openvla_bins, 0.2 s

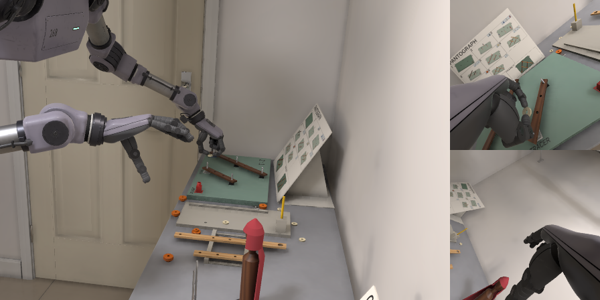R -123 14 1036, 66 71 23, 68 -70 20, 96, tips 15 -12 123, 26 105 124, 5 106 125, -16 106 122, -40 102 103. L -51 22 1839, -5 95 31, -99 -9 10, 6, tips 15 -31 108, 22 -59 109, 5 -45 64, -12 -42 57, -28 -39 52. Base. Camera 690, 6 -95 -31

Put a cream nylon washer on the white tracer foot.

128 128 128 128 128 128 255 128 128 128 128 128 128 128 128 128 128 128 128 128 128 128 122 129 146 128 127 128 0 128 128 128 128 128 128 128 128 128 128 128 128 128 128 128 128 128 128
